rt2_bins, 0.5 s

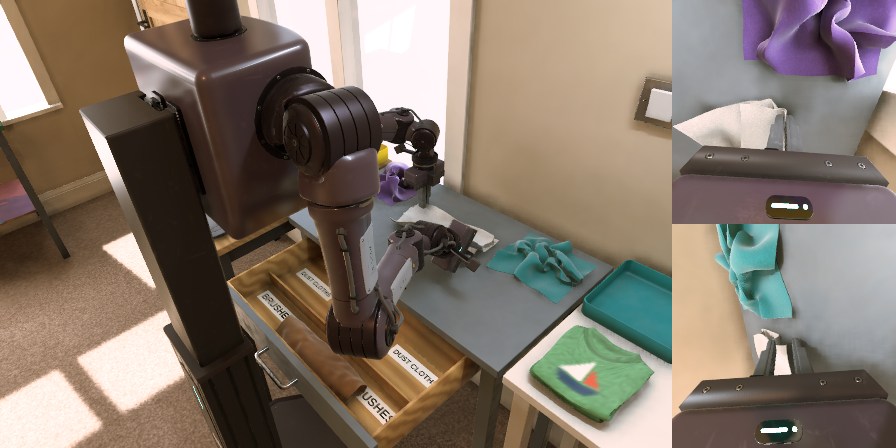R 520 -122 825, 76 0 -64, -64 0 -76, 22. L 596 114 822, -2 0 -100, 100 0 -2, 3. Base. Camera -241 -682 1613, 45 67 -59, 79 -61 -10

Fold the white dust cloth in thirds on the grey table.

0 138 129 127 128 126 128 203 128 128 128 128 128 128 246 128 128 128
